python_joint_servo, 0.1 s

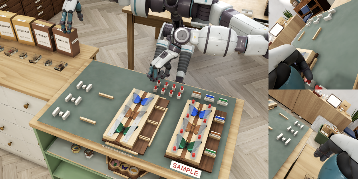R joints 36 86 35 130 86 -91 38, 540 -428 233, 0 0 -100, 100 0 0, 119, tips 21 -14 152, 30 130 154, 6 130 155. L joints 129 56 -90 138 55 -69 51, 610 93 52, 17 9 -98, -81 58 -9, 12, tips 24 -35 133, 26 -81 135, 9 -54 93. Torso joints 276. Base. Camera 1681 393 988, -69 -28 -67, -38 93 0
right.servo_j([0.631, 1.499, 0.617, 2.269, 1.506, -1.581, 0.655])
right.gripper.move(0.119)
right.move_thumb(0.021, -0.014, 0.152)
right.move_index(0.030, 0.130, 0.154)
right.move_middle(0.006, 0.130, 0.155)
left.servo_j([2.252, 0.985, -1.564, 2.417, 0.955, -1.211, 0.889])
left.gripper.move(0.012)
left.move_thumb(0.024, -0.035, 0.133)
left.move_index(0.026, -0.081, 0.135)
left.move_middle(0.009, -0.054, 0.093)
torso.move(0.276)
base.move(0.000, 0.000, 0.000)

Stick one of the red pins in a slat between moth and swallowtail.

left.servo_j([2.238, 0.984, -1.569, 2.417, 0.938, -1.212, 0.895])
